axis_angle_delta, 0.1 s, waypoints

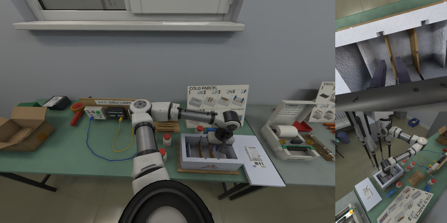R 538 -260 99, -2 0 -100, 7 100 0, 22. Base. Camera 252 -2 662, 72 -2 -70, -3 -100 0

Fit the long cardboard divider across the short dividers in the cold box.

position: 0.6 0.7 4.1; rotation: -0.01 0.01 -1.00 7.0; gripper: 2.6
base: 0.0 0.0 0.0
